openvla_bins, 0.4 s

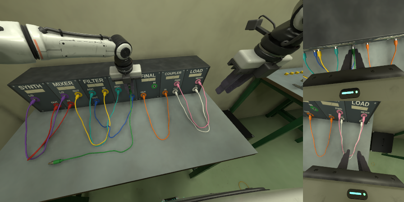R 293 -45 408, -4 47 88, 99 -10 9, 30. L -117 -54 565, -5 48 87, 98 -13 12, 13. Base. Head -8 45. Camera 473, 0 -71 -71

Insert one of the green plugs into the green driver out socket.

128 128 128 128 128 128 60 125 115 141 128 127 129 0 128 128 128 128 128
